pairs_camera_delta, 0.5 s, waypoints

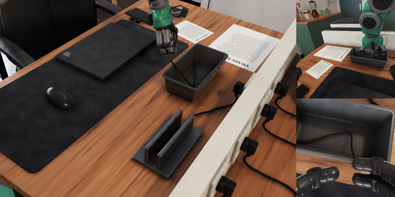R 80 -153 1064, 30 83 46, -33 55 -77, 16, tips 0 -17 129, 12 16 130, -12 16 131. L -194 -418 1069, 96 28 8, -17 75 -64, 126, tips 0 75 145, 12 -74 147, -12 -74 147. Camera 683, 5 -76 -65

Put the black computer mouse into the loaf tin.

R: position x=+2 y=+9 z=+8 rotation rx=+0.7 ry=+6.2 rz=+6.4 grip=+1 thumb thumb_x=+0 thumb_y=-1 thumb_z=+0 index index_x=+0 index_y=+1 index_z=+0 middle middle_x=+0 middle_y=+1 middle_z=+0 | L: position x=+0 y=+0 z=+0
